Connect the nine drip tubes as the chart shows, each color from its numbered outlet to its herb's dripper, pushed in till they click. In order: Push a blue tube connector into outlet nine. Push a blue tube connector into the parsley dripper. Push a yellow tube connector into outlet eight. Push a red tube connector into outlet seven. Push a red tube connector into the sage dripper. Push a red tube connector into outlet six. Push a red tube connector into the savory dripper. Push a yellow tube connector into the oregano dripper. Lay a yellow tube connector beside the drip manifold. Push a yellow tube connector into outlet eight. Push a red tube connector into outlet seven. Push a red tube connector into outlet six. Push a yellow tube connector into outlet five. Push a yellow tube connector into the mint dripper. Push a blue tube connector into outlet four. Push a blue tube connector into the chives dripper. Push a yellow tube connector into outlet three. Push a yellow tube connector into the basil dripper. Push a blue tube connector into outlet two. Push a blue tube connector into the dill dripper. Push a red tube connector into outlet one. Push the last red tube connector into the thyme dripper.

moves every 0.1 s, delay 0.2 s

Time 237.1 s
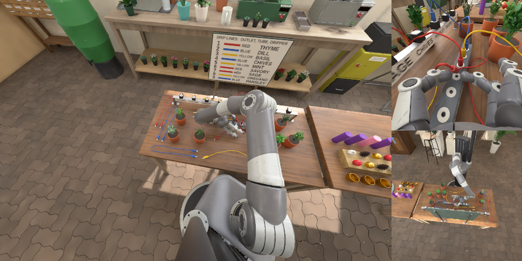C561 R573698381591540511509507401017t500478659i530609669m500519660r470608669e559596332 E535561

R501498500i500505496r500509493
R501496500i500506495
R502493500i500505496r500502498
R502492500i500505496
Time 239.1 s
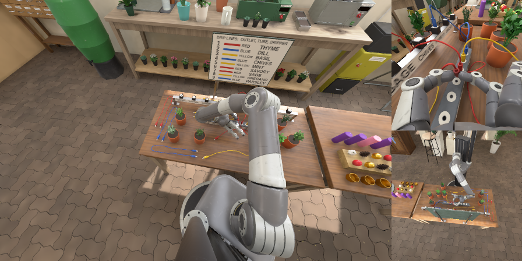C560 R574694381591540511509507401007t500483659i530622660m500514661r470621660e560592331 E535561

Rt500516490i500492506m500475484r500494505
Ri500492506r500495504
Rt500517489i500492506r500496503
Rt500518488i500492505m500475484
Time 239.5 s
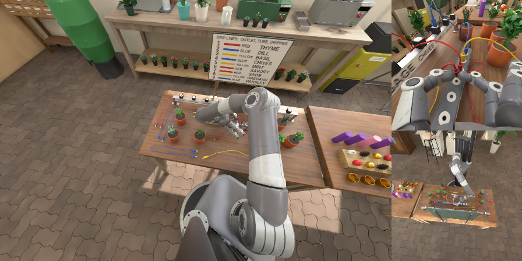C560 R574694381591540511509507401006t500483659i530616664m500512660r470614666e560592331 E535561

Rr500497502
R500498500
R500494501t500519487i500495503
R499488501i500494503r500499501e503493498
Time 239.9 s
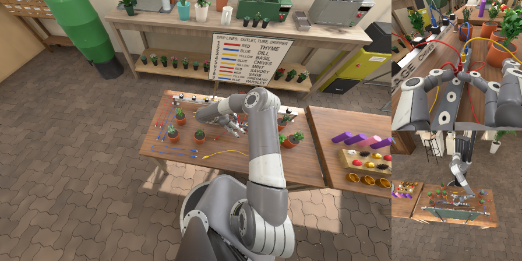C560 R574694381591540511509507401005t500482661i530606671m500511660r470610669e560592331 E535561

R499481501e504487496
R499474503e502483495
R498469506t500518488i500496502m500484492e500480494
R497468509t500516489i500496502r500501499e499480493
